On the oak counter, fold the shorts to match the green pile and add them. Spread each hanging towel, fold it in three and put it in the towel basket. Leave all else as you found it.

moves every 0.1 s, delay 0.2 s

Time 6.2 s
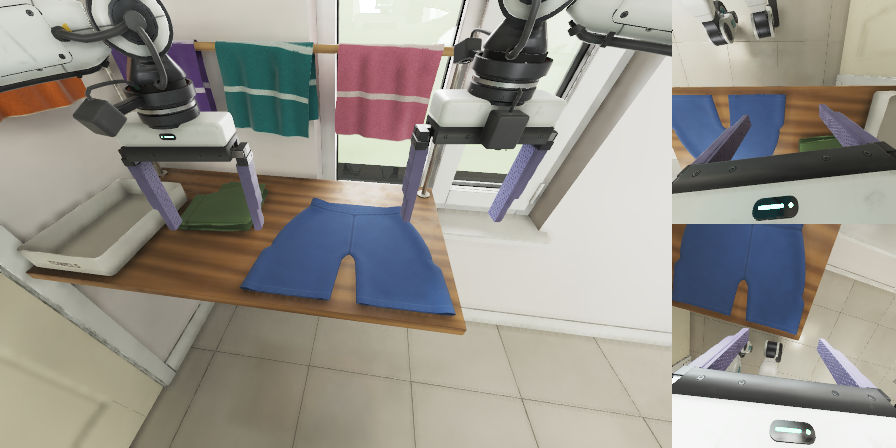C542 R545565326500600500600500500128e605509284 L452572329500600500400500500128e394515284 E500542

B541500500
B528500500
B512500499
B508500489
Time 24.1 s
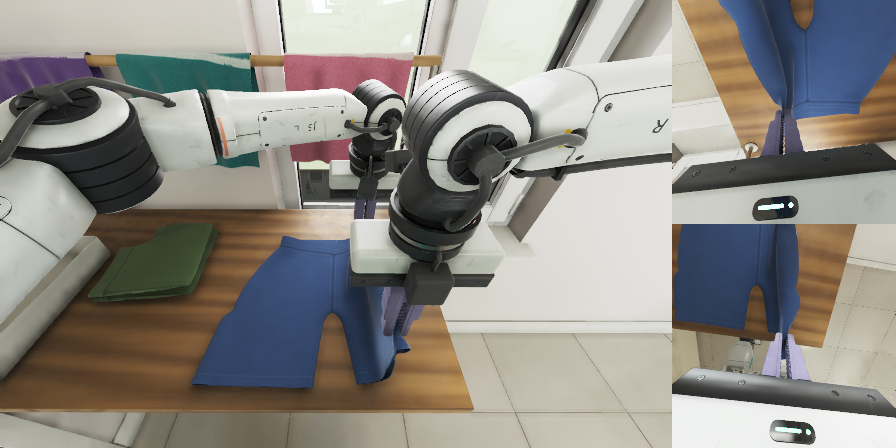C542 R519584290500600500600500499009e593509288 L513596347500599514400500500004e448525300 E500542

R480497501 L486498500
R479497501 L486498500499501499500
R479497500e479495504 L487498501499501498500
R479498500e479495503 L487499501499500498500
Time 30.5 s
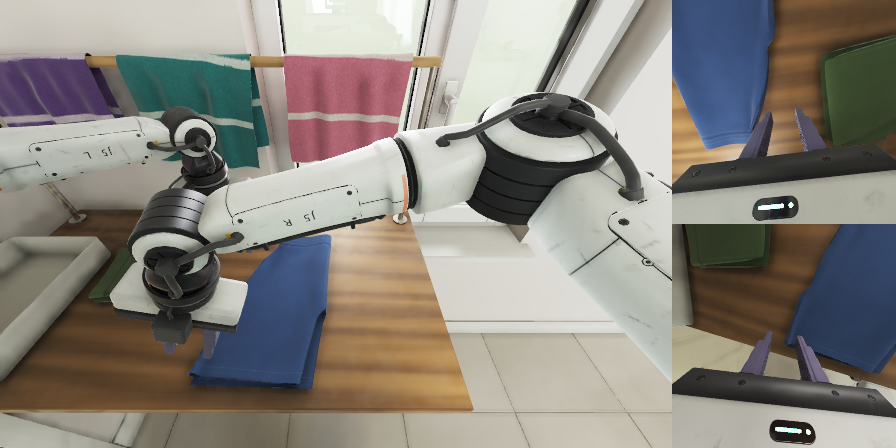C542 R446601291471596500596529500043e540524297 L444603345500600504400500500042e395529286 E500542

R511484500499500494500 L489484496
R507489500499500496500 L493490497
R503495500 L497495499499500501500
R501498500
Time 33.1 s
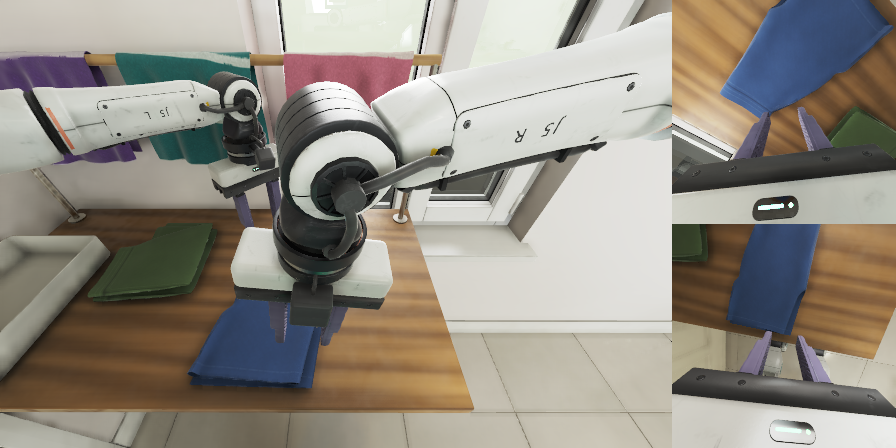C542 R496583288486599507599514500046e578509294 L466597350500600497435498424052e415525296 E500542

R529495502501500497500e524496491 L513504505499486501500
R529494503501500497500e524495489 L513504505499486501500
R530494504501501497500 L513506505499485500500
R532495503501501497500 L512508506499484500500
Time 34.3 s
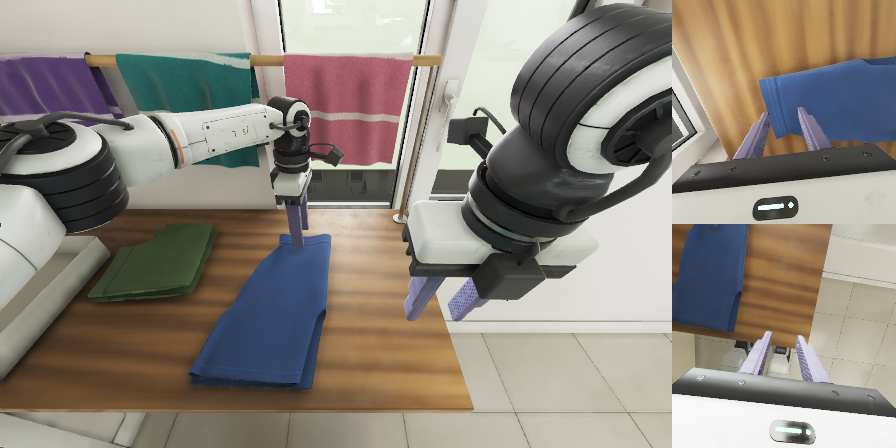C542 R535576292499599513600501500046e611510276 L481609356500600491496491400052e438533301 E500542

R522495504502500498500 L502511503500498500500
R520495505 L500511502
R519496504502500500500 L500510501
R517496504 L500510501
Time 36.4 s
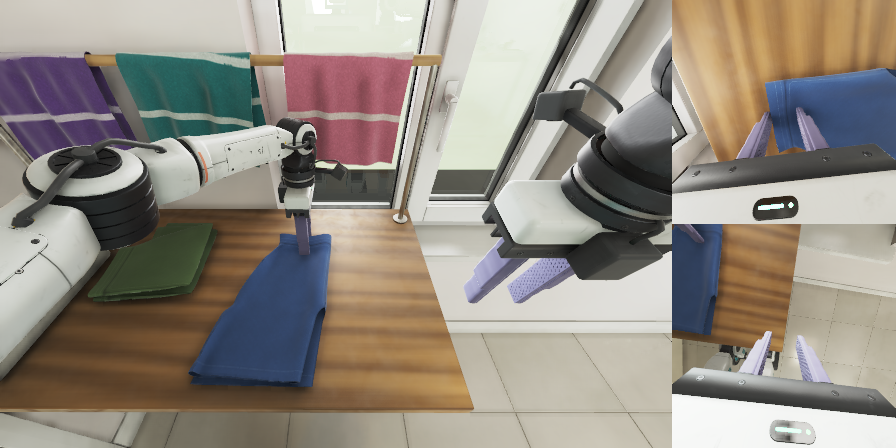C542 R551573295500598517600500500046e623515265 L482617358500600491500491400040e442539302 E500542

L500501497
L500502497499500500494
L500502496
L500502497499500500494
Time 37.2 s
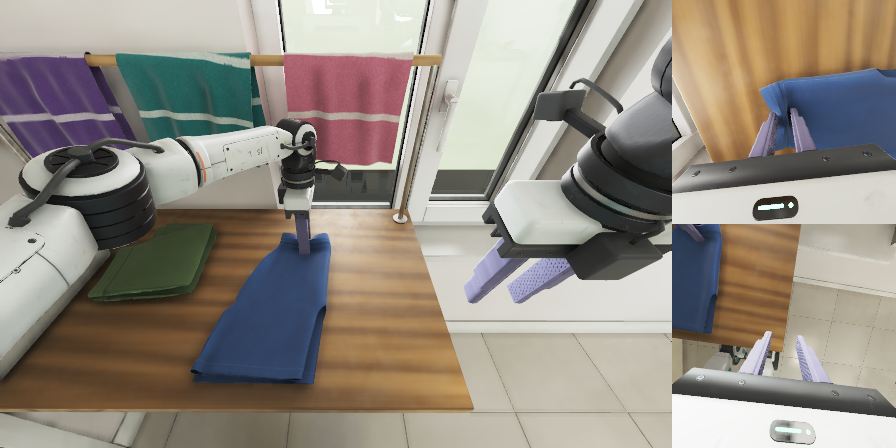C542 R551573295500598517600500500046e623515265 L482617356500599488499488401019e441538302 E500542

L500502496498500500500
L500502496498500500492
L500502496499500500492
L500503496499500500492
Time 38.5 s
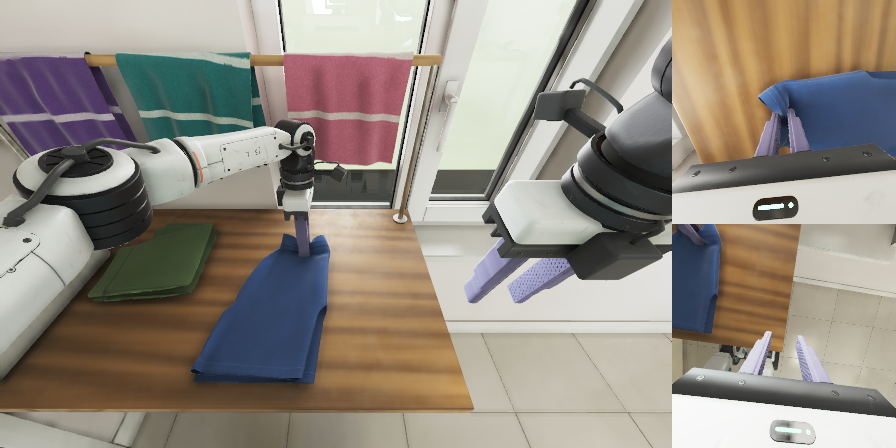C542 R551573295500598517600500500046e623515264 L482616352500599484500484401014e440538302 E500542

L499476492503500500500
L499471490503500500500
L500471489503500500500
L499473487502500500500
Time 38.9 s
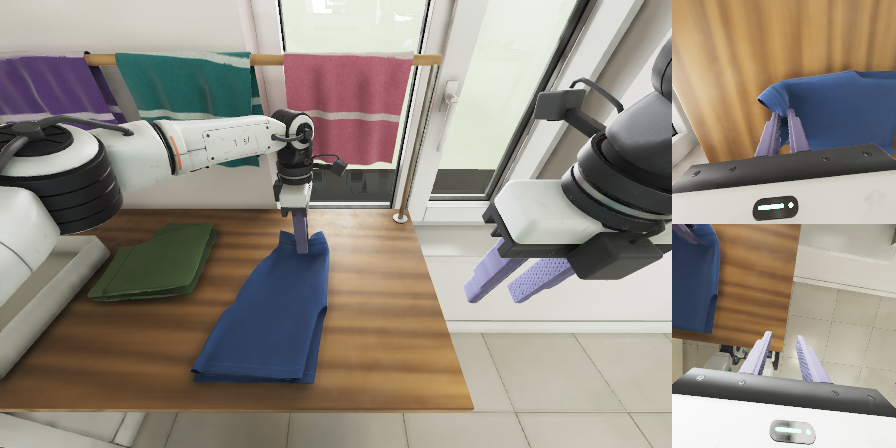C542 R551572295500599517600500500046e623515264 L482608350500599489500489401014e432529300 E500542

L499476486502500500500
L499479485
L499482483
L500485481500500500500
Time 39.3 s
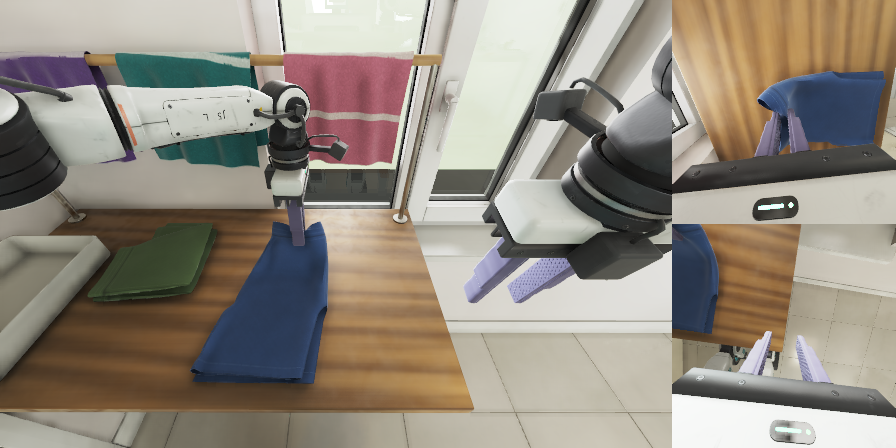C542 R551572295500599517600500500046e623515264 L481595343500600494500494400014e425522298 E500542

L500486478501500500500
L499488477
L499491477
L499494477
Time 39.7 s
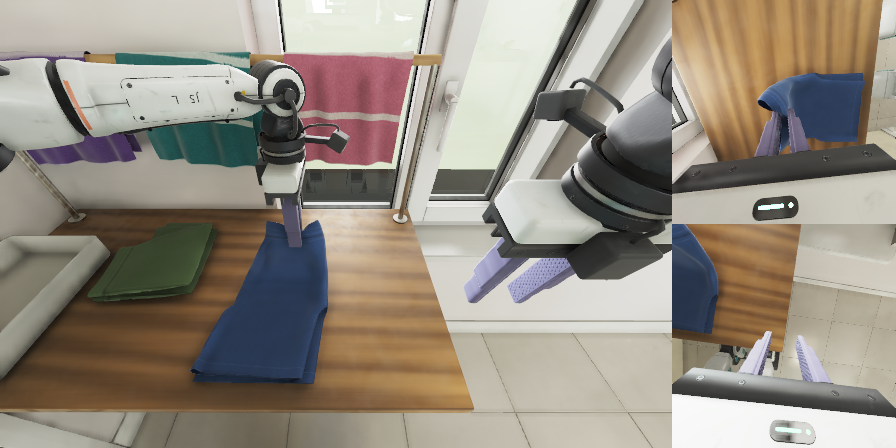C542 R551572295500599517600500500046e623515264 L481590335500600496500496400014e419517295 E500542

L499496477
L500497477
L500498477
L499499477e492492494
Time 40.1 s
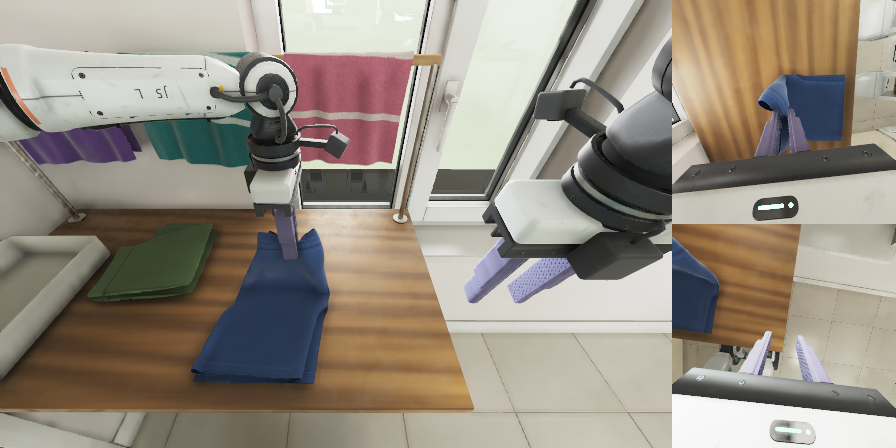C542 R551572295500599517600500500046e623515264 L481587325500600495500495400014e414515293 E500542

L499500477e492493494
L499501476
L500503476498500500500
L500506476497500500500
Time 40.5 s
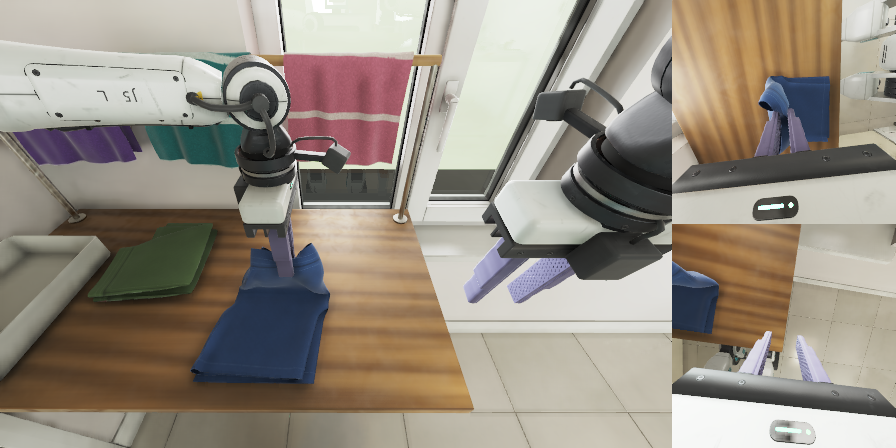C542 R551573295500599517600500500046e623515264 L480587313500600495500495400014e410512290 E500542

L499509476497501500500
L499510477497501500500
L499511478496500500500
L499513478496500500500
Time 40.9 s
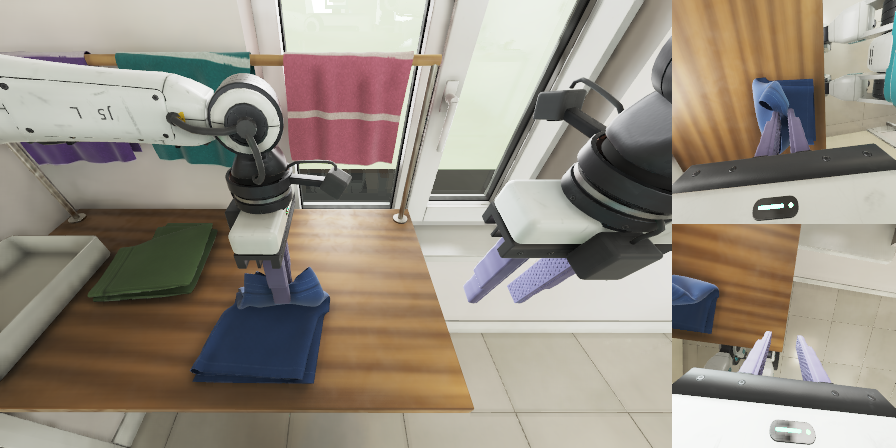C542 R551572295500599517600500500046e623515264 L480591302500600492500492400014e408513289 E500542

L499514479497500500500
L499515480497500500500
L500517481496500500500
L500517484496500500500e499505502
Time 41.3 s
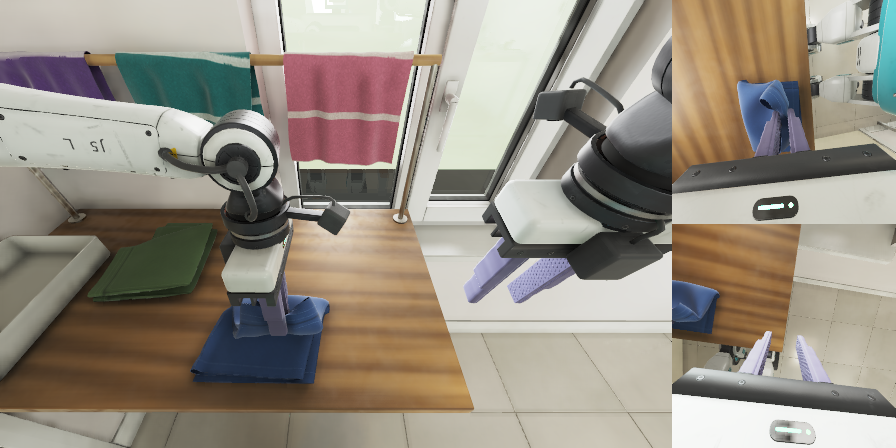C542 R551572295500598517600500500046e623515264 L480596294500599487500487401014e407516290 E500542

L499516487497500500500
L500514490
L500514492498500500500
L499513493
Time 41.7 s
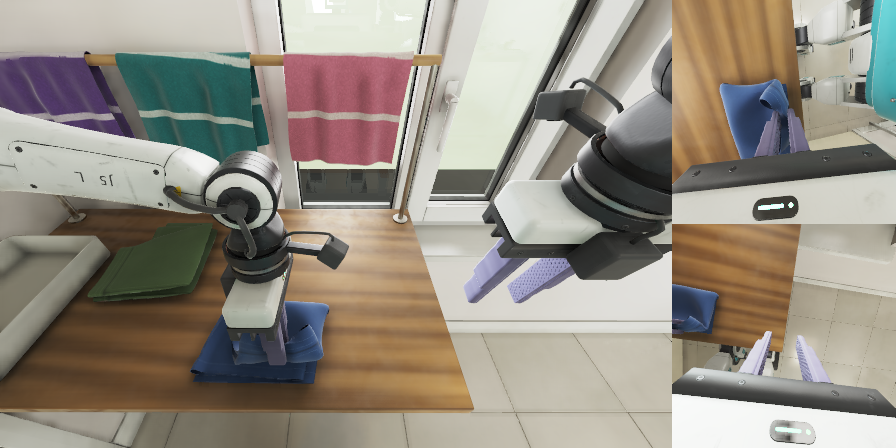C542 R551573295500598517600500500046e623515265 L480603287500598482500482402014e408519291 E500542

L499513494499500499500
L500512494499500499500
L500510495499500500500
L500507497
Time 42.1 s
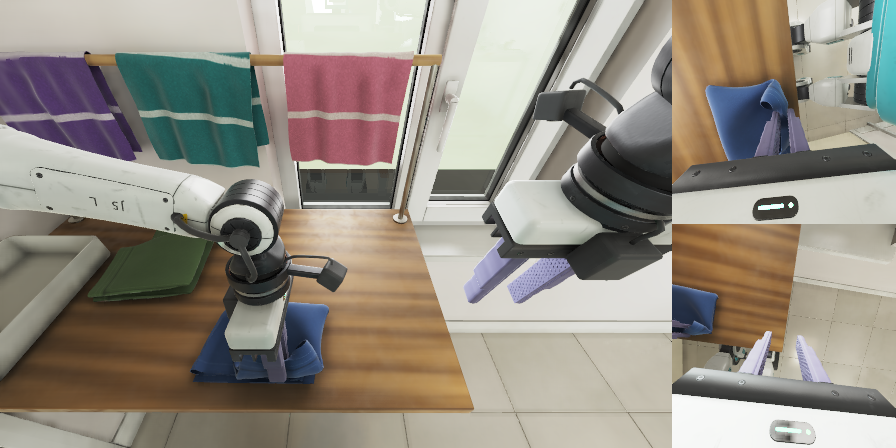C542 R551573295500598517600500500046e623515265 L480610284500598480500480402014e407523292 E500542

L500504498
L500502499
hold
hold
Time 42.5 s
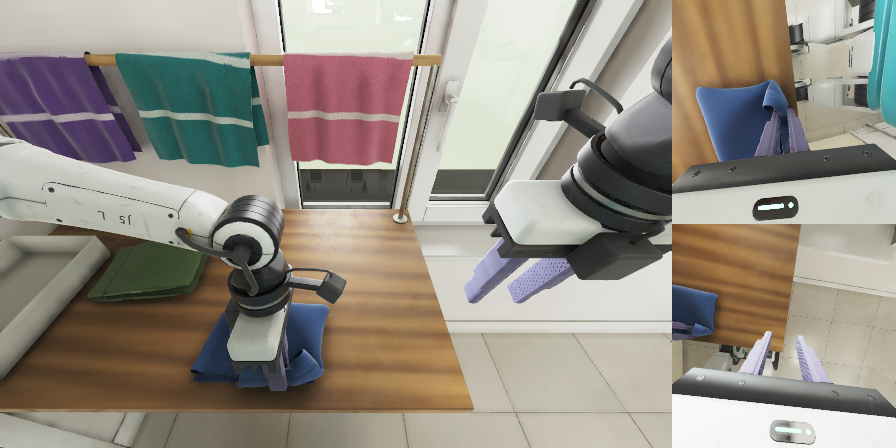C542 R551573295500598517600500500046e623515264 L480612283500598480500480402014e408524292 E500542

L499501499499500500506
L499501499499500500510
L500500498499500500508
L500500496498500500519
L500500495
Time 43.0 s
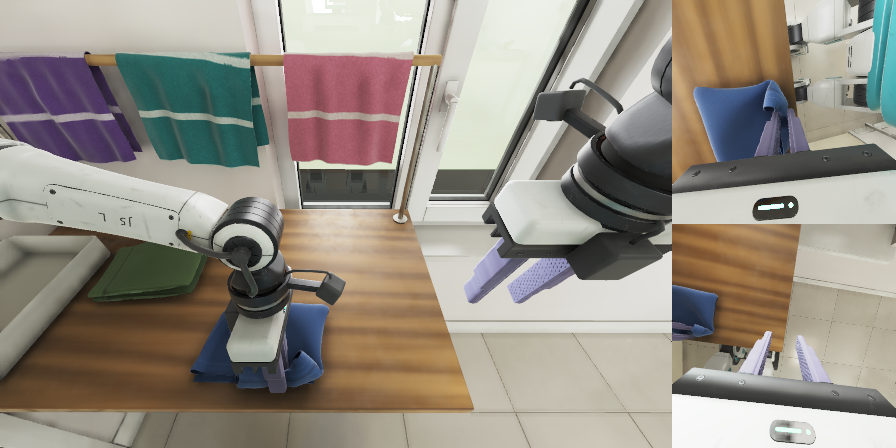C542 R551573295500598517600500500046e623515264 L479612282500598479500479402014e408524292 E500542

L500500495498500500520
L500501494497500500500
L500501493497500500513
L500500491497500500500
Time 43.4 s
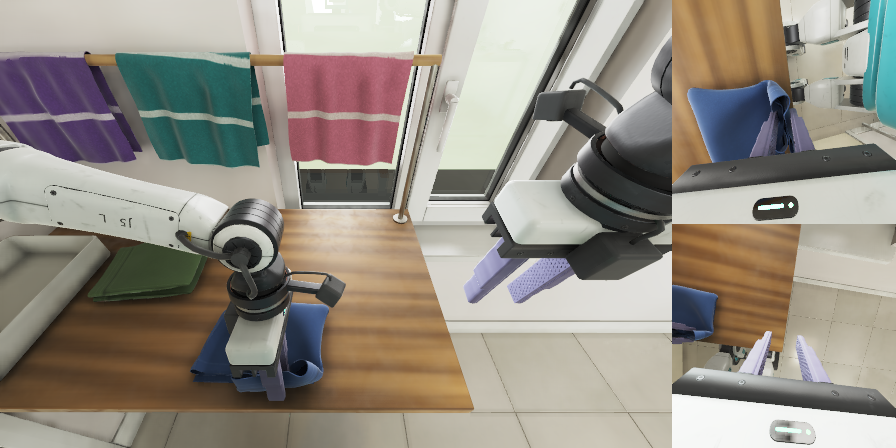C542 R551573295500598517600500500046e623515265 L479612280500597476500476403042e407525293 E500542

L500500489497500500500
L500501487496500500500
L500501484495500500500
L500501483494500500500
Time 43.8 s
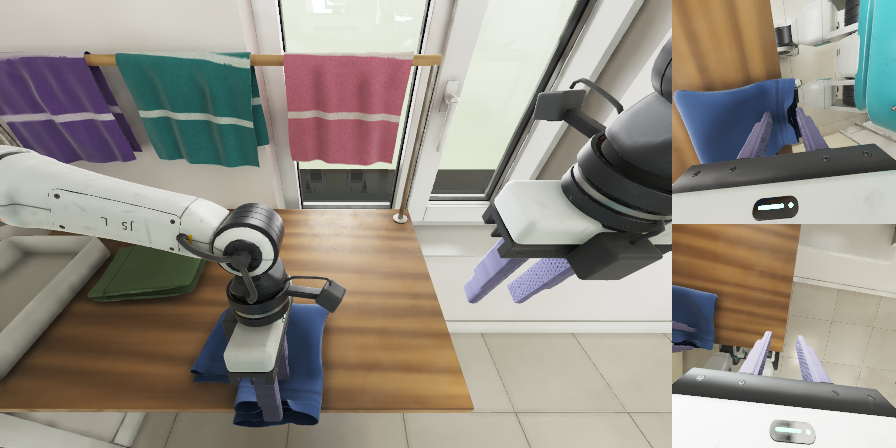C542 R551573295500598517600500500046e623515264 L479613276500596471500471404045e407526293 E500542

L500502483495500500503
L500502486496500500500
L500501488497500500505
L499499490
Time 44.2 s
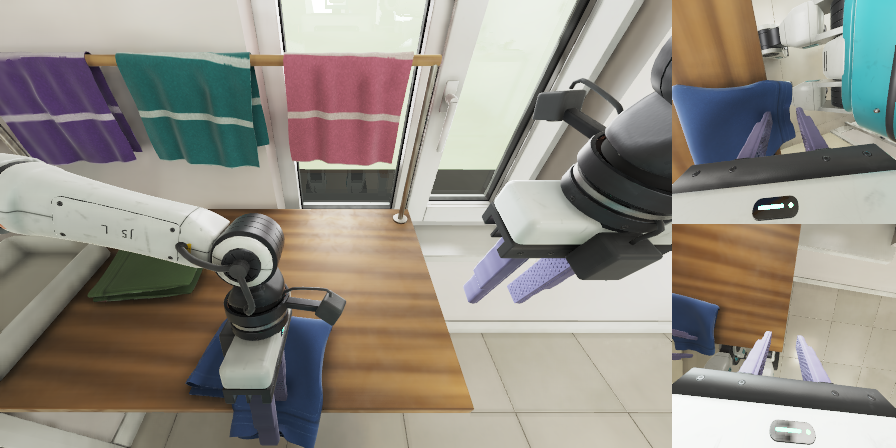C542 R551573295500598517600500500046e623515265 L479613269500593464500464407045e407528293 E500542

L499496492499500500507
L499490494e500492498
L499485496
L499483498499500500500
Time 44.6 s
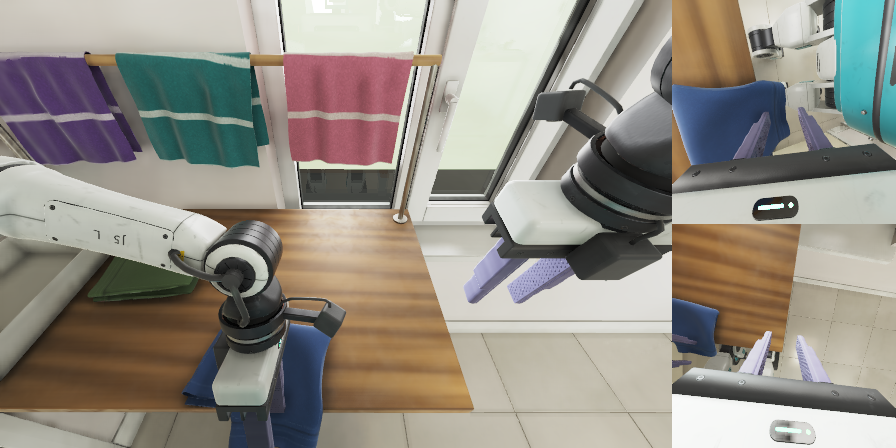C542 R551573295500599517600500500046e623515264 L479611265500593463500463407052e407526292 E500542

L499483499499500500503
L499483504501500500500
L499484510503500500500
L498483519505500501500
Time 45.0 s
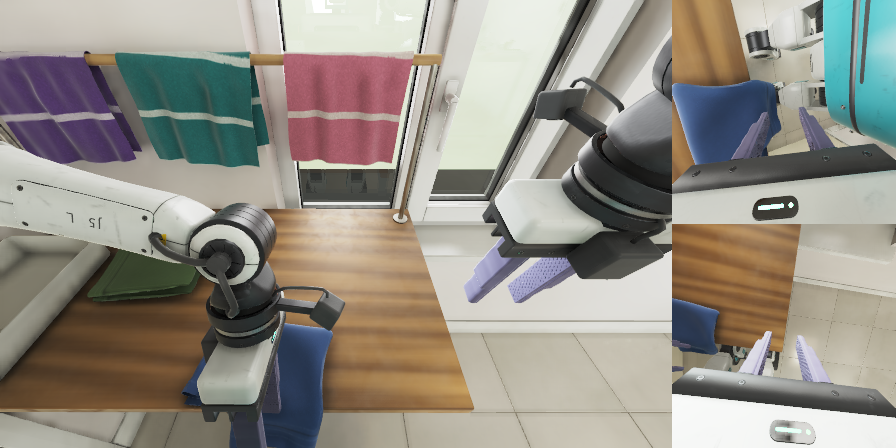C542 R551572295500598517600500500046e623515264 L479603265500593463500463407055e405522291 E500542

L497482526507500501500
L496483531508499500500
L496486533508499500503e496488494
L496490533508500500500e497489495
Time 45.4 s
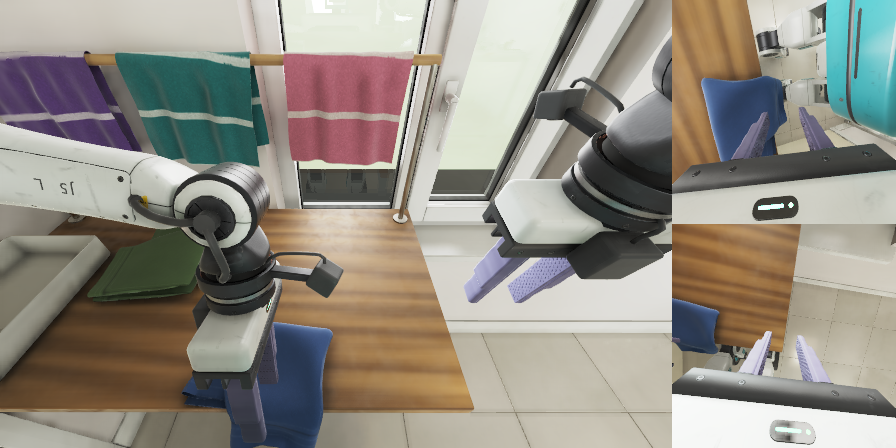C542 R551572295500598517600500500046e623515264 L478595274500596471500471404055e403517288 E500542

L496494532508499501500
L496499532507499501500
L497503532506499500504
L497506531506499500500
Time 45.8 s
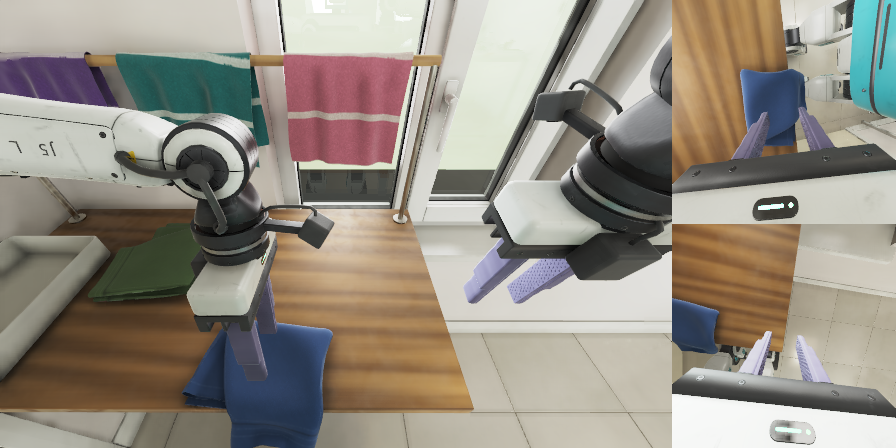C542 R551573295500598517600500500046e623515265 L476592289500599483502483401055e403515287 E500542

L498507530506499500500
L499507525505500500500
L499505517503500500500
L499502508
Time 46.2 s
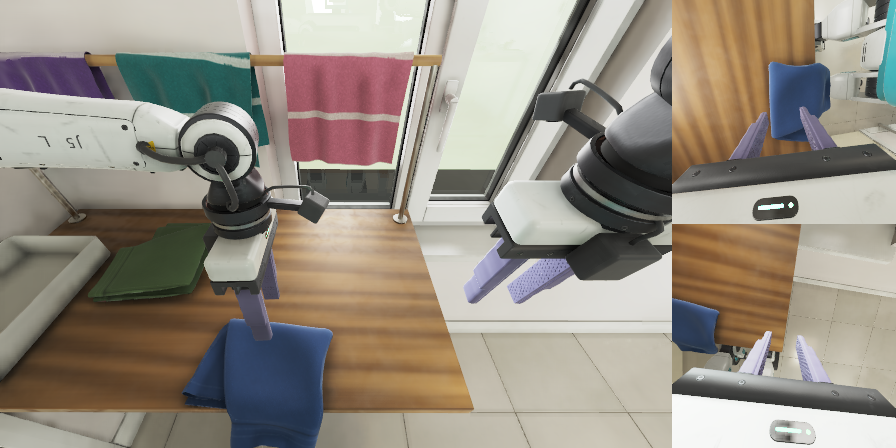C542 R551573295500598517600500500046e623515264 L475594302500600491503491400059e403517288 E500542

L500501502
hold
hold
hold
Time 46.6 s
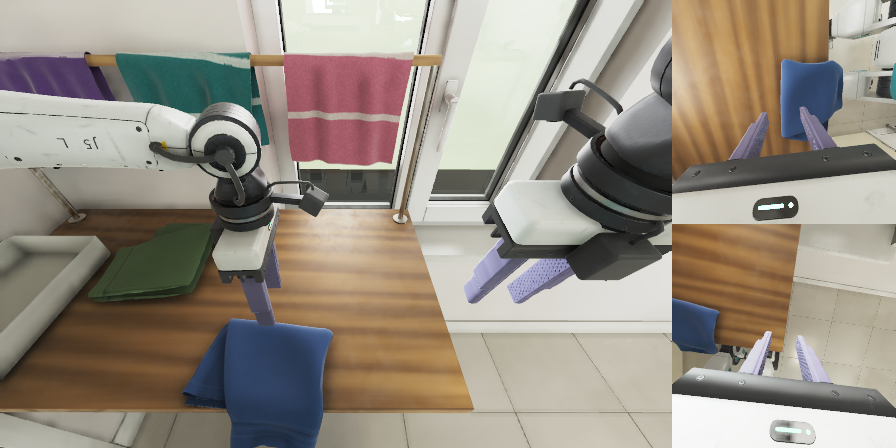C542 R551573295500598517600500500046e623515264 L474595305500600493503493400059e403517288 E500542

hold
L500502499500501500500
L500506498500503500497
L500511496499504500500
L500514495498506500500
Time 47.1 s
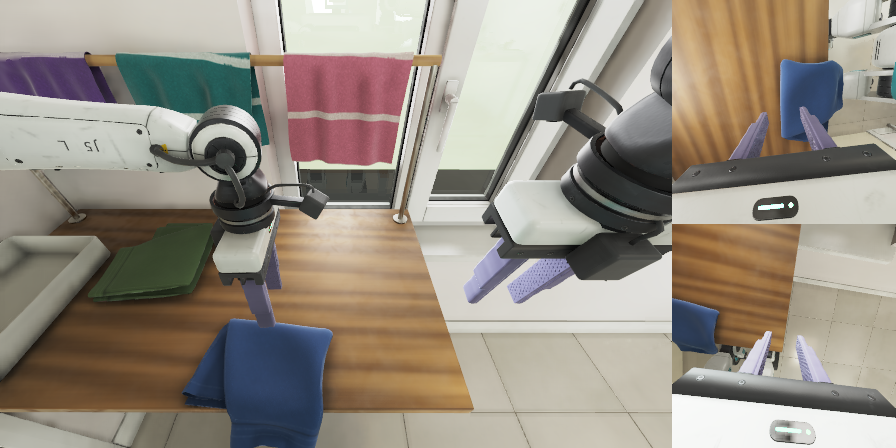C542 R551573295500598517600500500046e623515265 L474597305500600493501493400059e403518288 E500542

L500517494498507500500e503505503
L501518494499506500500
L501516495499505500500
L500515496499503500500
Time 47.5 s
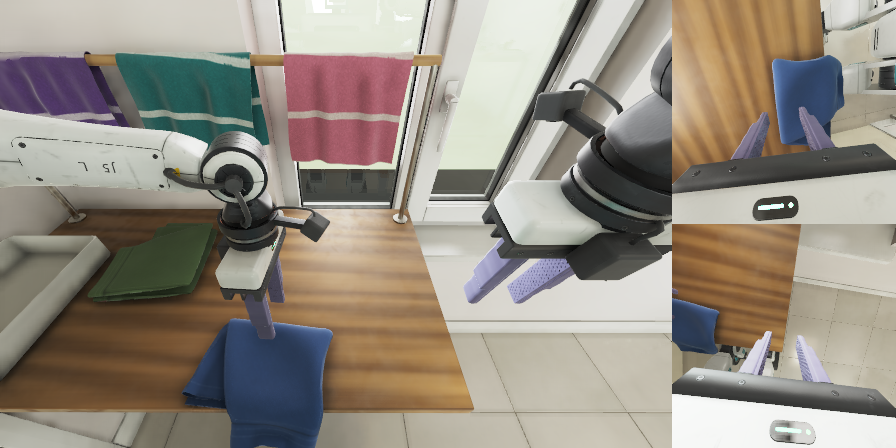C542 R551573295500599517600500500046e623515264 L475604302499600490492490401056e404520290 E500542

L500514498500501500497
L500513499
L500513499
L500513499
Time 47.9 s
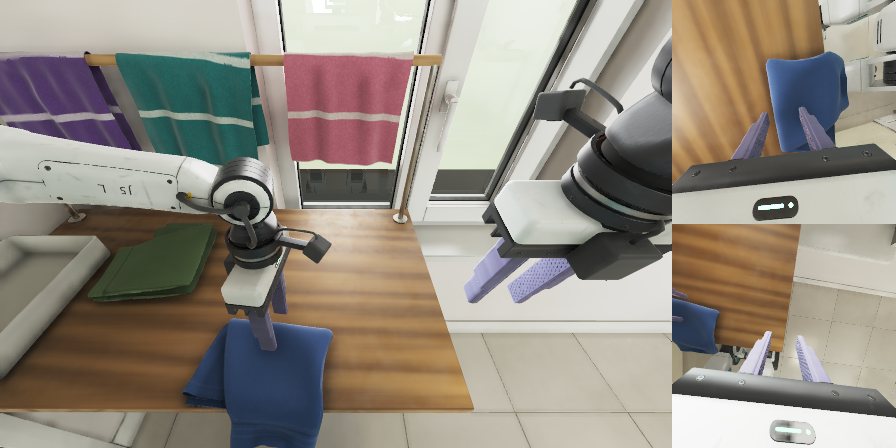C542 R551573295500598517600500500046e623515265 L475611301498599490489490401053e405524291 E500542

L500512499
L500511499
L500508500
L500505500
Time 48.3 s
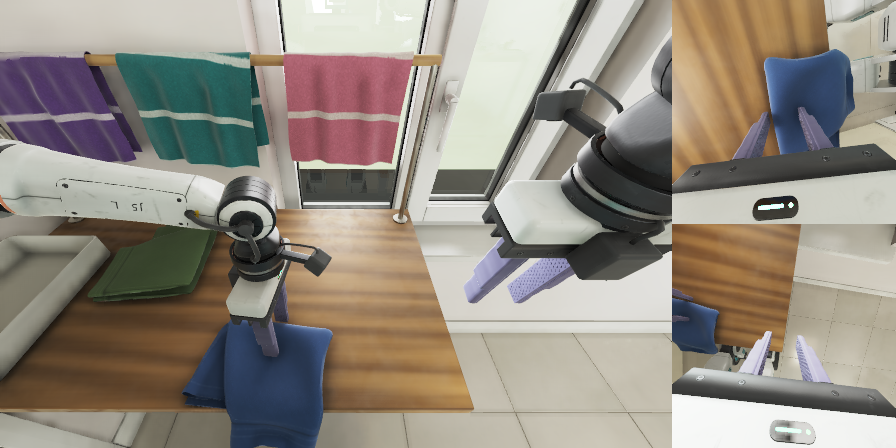C542 R551573295500598517600500500046e623515264 L475615301498599490489490401053e406526292 E500542

hold
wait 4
L500502500500500500495
hold
hold
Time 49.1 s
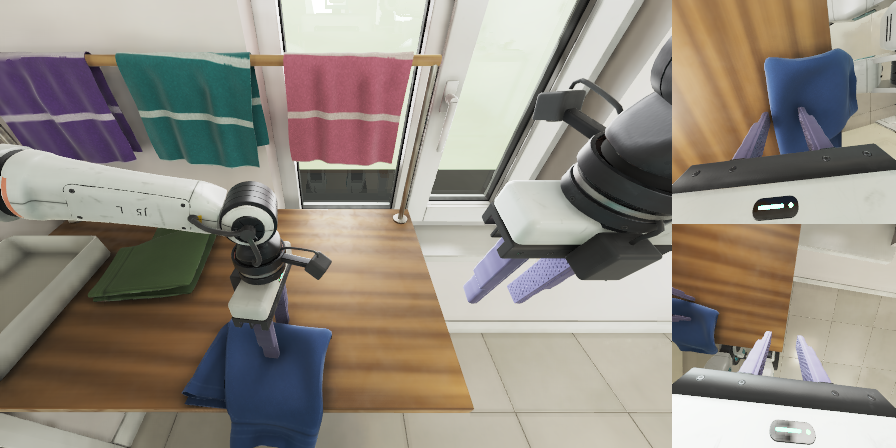C542 R551573295500598517600500500046e623515265 L475616301499599489489489401053e406527292 E500542

hold
L500502501501500500494
L500502500
L500502500500500500491
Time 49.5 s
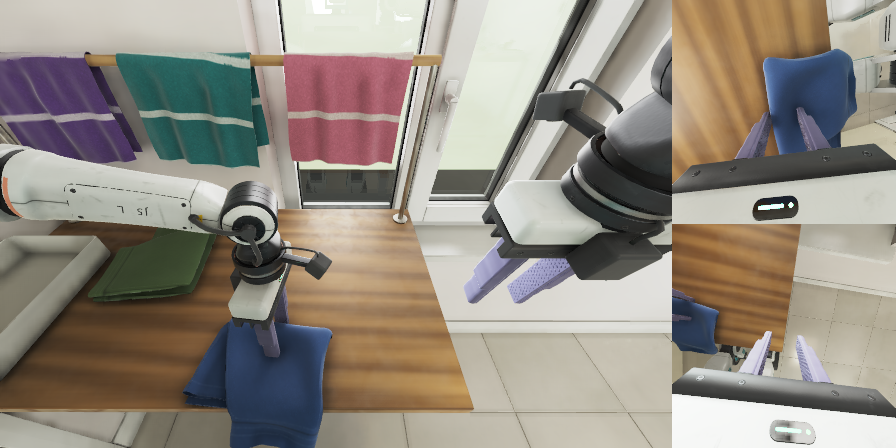C542 R551573295500598517600500500046e623515265 L475616301498599489489489401044e406527292 E500542

hold
L499503500500500500495
L499502499
L499503499500500500490
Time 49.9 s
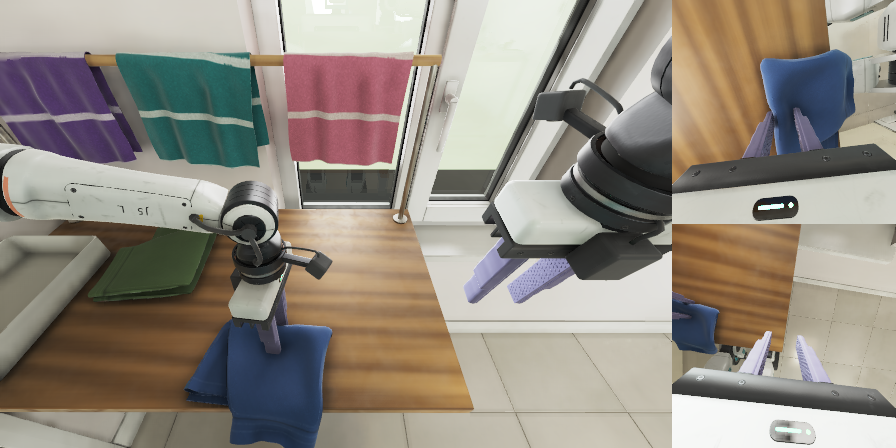C542 R551573295500598517600500500046e623515265 L475616301498599489489488401032e406527292 E500542

L499503499
L499503499500500500496
L499503498499500500500
L499503499499500500490
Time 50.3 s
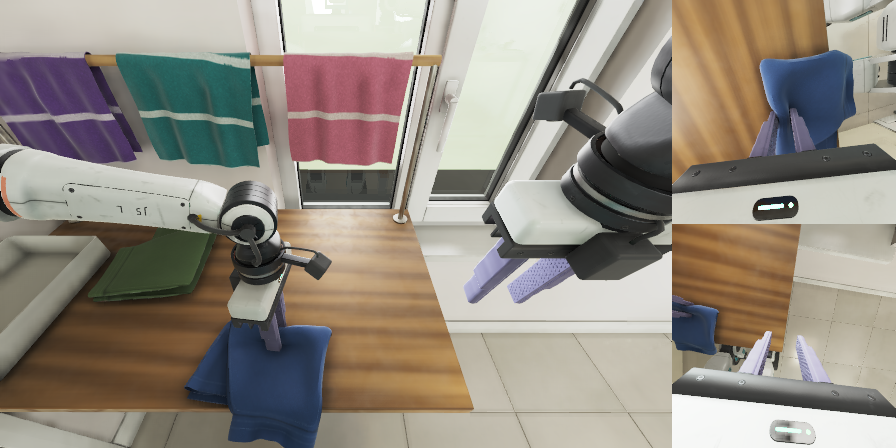C542 R551573295500598517600500500046e623515265 L475616300499599488489488401021e406527292 E500542

L499503499500500500490
L499503498500500500493
L499503498499500500493
L499503497499500500494
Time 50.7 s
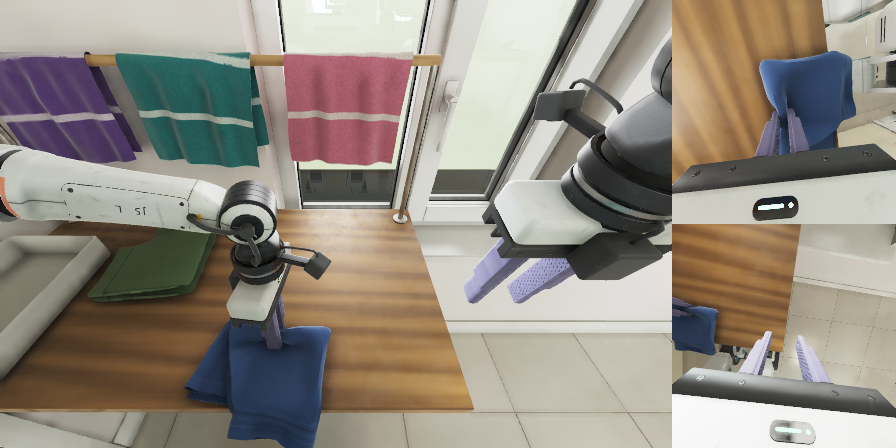C542 R551573295500598517600500500046e623515265 L475616300499599488489488401011e405527292 E500542

L499503497499500501494
L499503497499500501495
L499503497
hold
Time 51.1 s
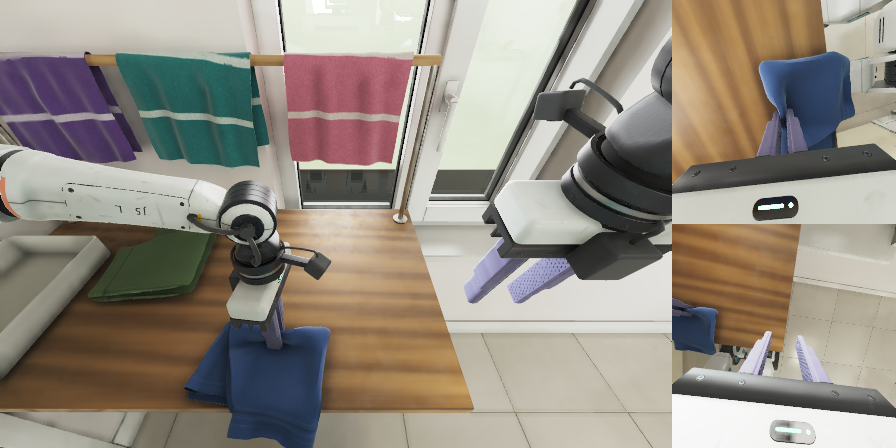C542 R551573295500598517600500500046e623515265 L475616299498599487489487402010e406527292 E500542

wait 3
L499502498
L499501500499500500500
L499498502498501500500
L498494506497501500500
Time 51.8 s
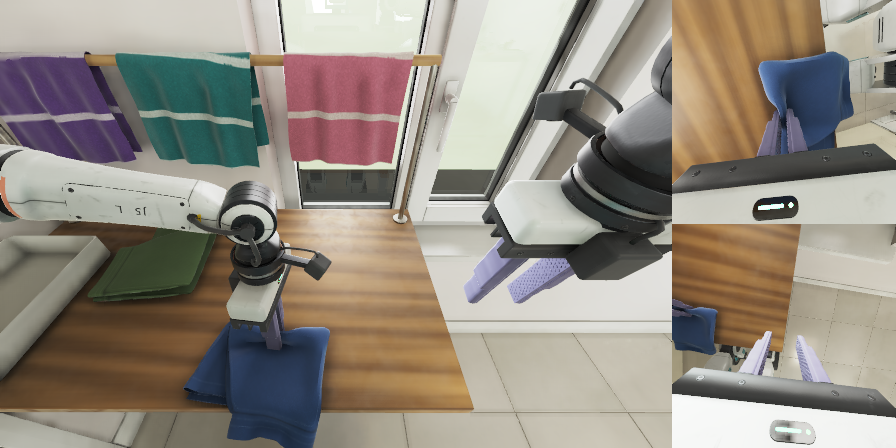C542 R551573295500598517600500500046e623515265 L475616299499599486489486402010e405527292 E500542

L498490511497501500500
L499486513497501500500
L499483514497502501500
L498481515497502501500
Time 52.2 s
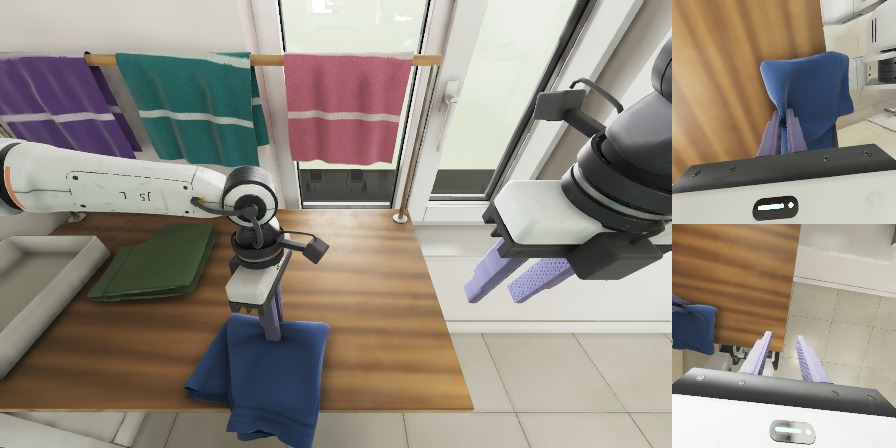C542 R551572295500598517600500500046e623515264 L474610304498598481487481403010e406527292 E500542

L498480516497502501500
L498480515498502501500
L498481513498503501500e507490501
L496480511498504501500
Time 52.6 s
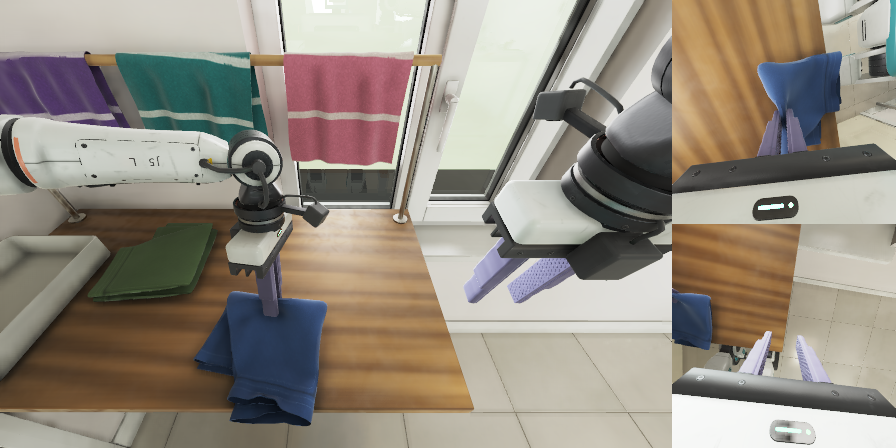C542 R551572295500598517600500500046e623515264 L473603310496597477484477404010e409524293 E500542

L494478510498504501500
L492476509498506501500
L489474508499508501500
L486473507499509501500
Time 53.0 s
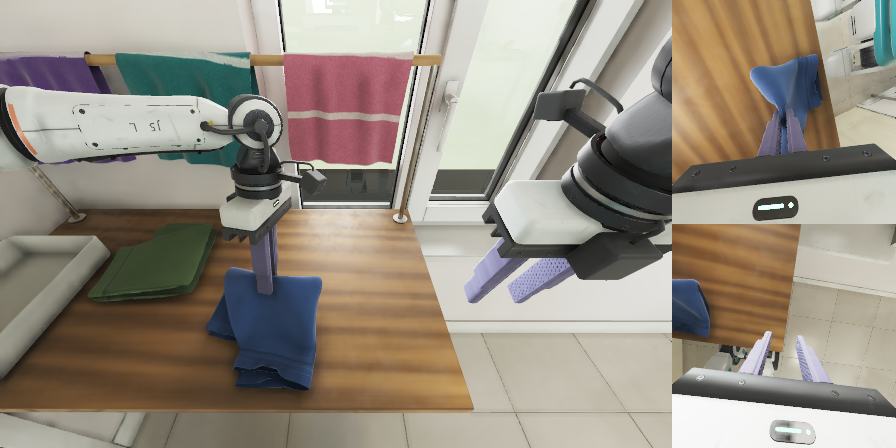C542 R551572295500598517600500500046e623515264 L470593314494596474478474406010e411520293 E500542

L483473507498510501500
L482474508498511501500
L482476507498511501500
L482479507498510501500e500486495
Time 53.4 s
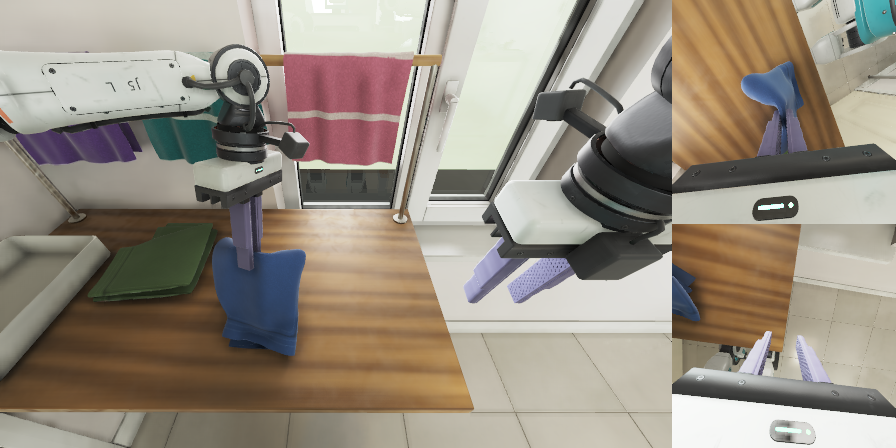C542 R551573295500598517600500500046e623515264 L462580318488596474462471412010e410516291 E500542

L481483508498510501500e502482494
L480486509499511501500e501483493
L479488509499511501500e500485493
L476489509499512501500e499484492
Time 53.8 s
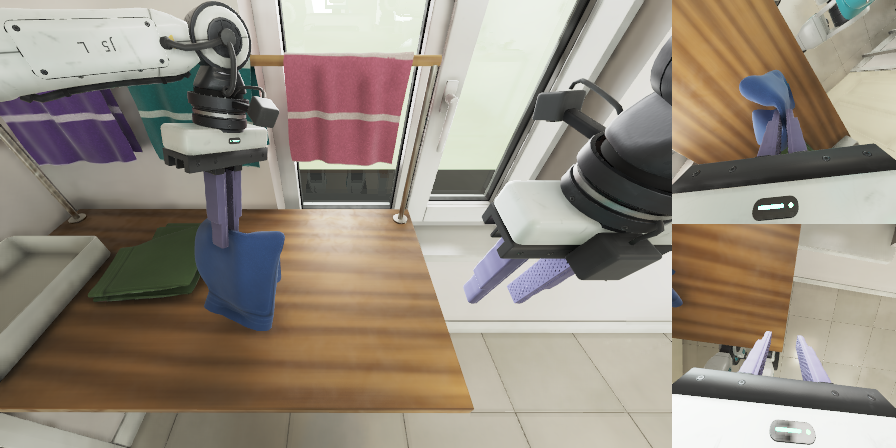C542 R551573295500599517600500500046e623515264 L455573321484595474450469419010e410509289 E500542

L474489509499513501500e497488492
L472489510499513501500e495491492
L471491510500513501500e495490492
L470491510500513501500e493492492
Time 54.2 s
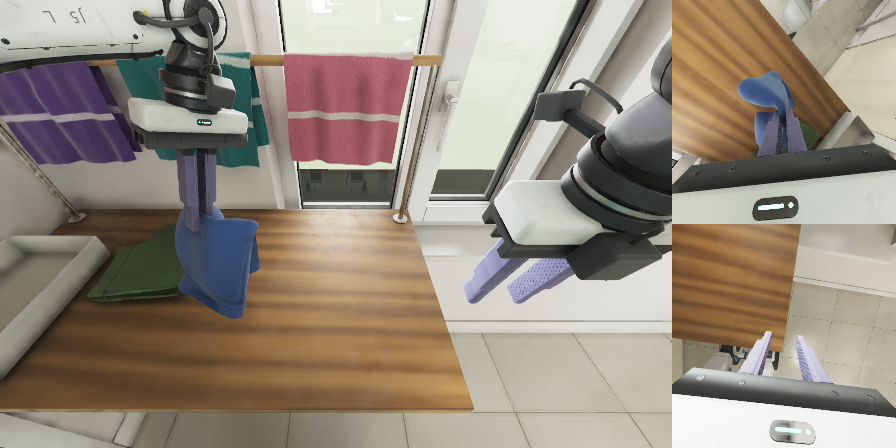C542 R551573295500599517600500500046e623515264 L443568325478594476436467431010e409504285 E500542

L469491510500514501500e491497493
L470493510500514501500e490500494
L470494510500513501500e490500494
L471494510500512501500
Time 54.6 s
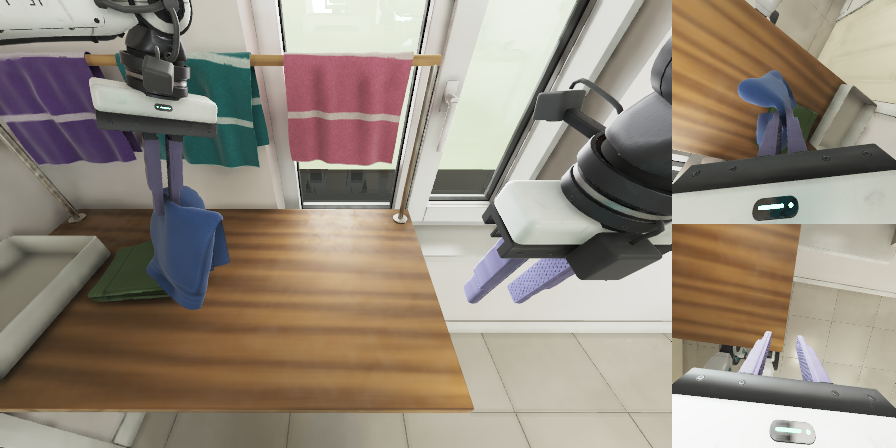C542 R551573295500599517600500500046e623515264 L430565330473594481423467446009e404502282 E500542

L472495510500512501500
L474497509500511501500
L476498509500509501500
L478499509500509500500
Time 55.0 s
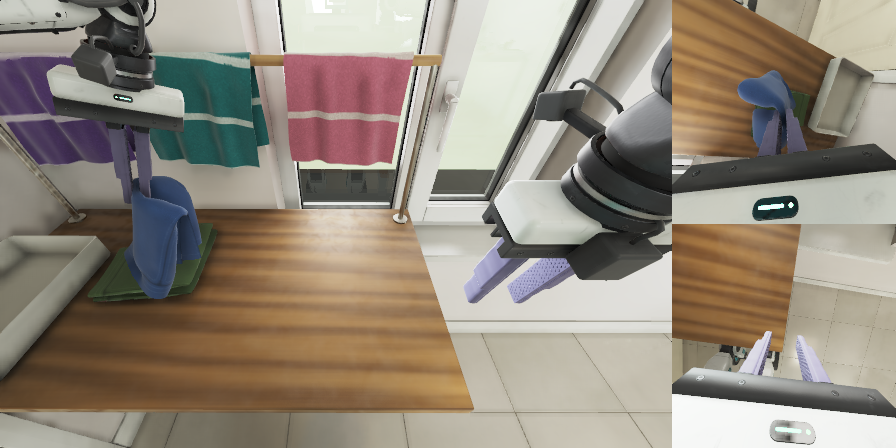C542 R551573295500598517600500500046e623515264 L416563335469594486414466462009e400503279 E500542

L479500509500509500500
L478501510500508501500
L478501510500508501500
L479501510501508500500
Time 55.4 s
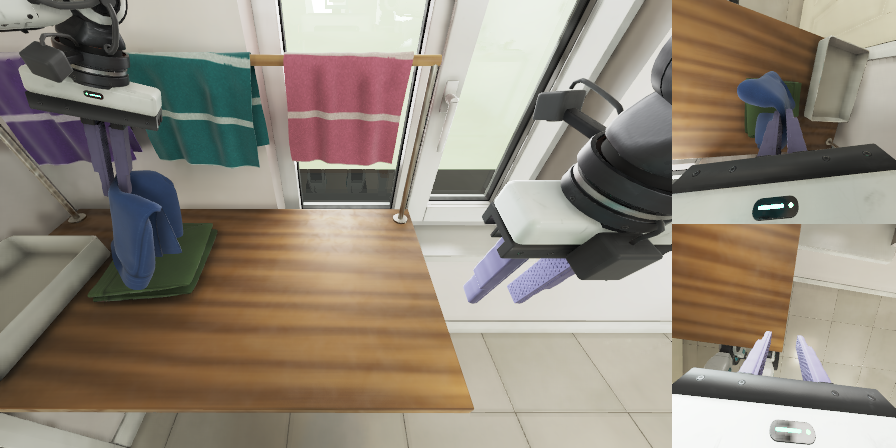C542 R551573295500598517600500500046e623515264 L407563338467594490410466473009e397505278 E500542

L479500509501508500500
L480500509500507500500
L482501509500507500500
L485501507500506501500
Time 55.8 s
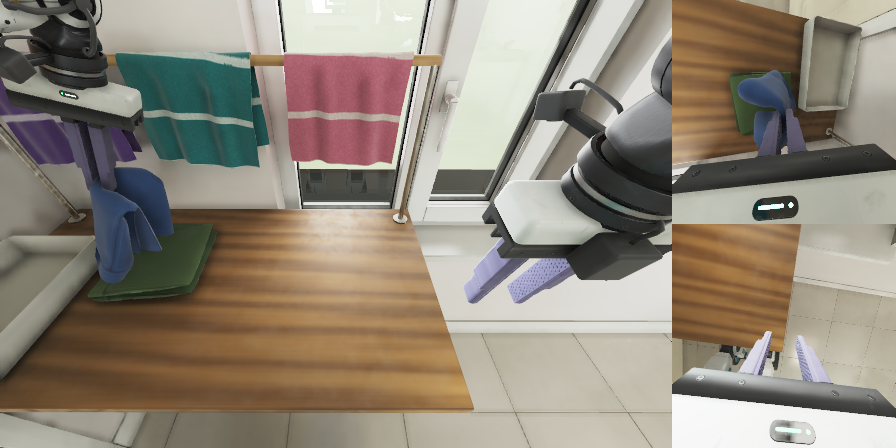C542 R551573295500598517600500500046e623515265 L398563343467594494407466484009e394507277 E500542

L487501505500504501500
L491501504501503500500
L495500503501502500500
L498499501
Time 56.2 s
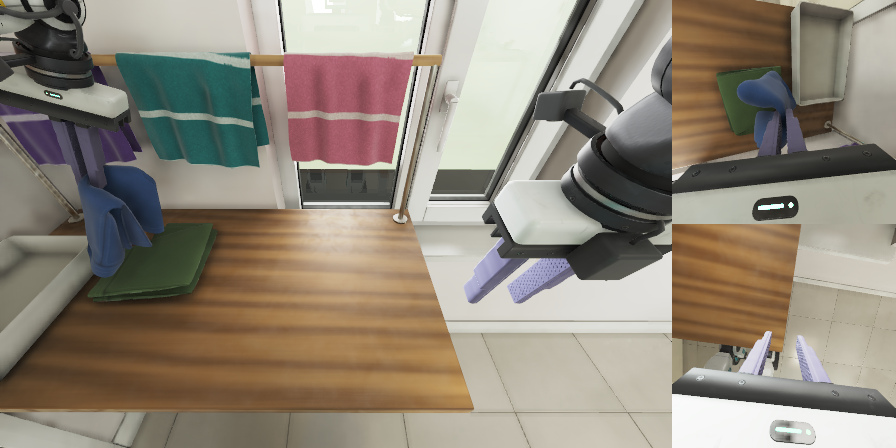C542 R551573295500598517600500500046e623515264 L392564345466594496406466490009e393508276 E500542

hold
hold
hold
hold
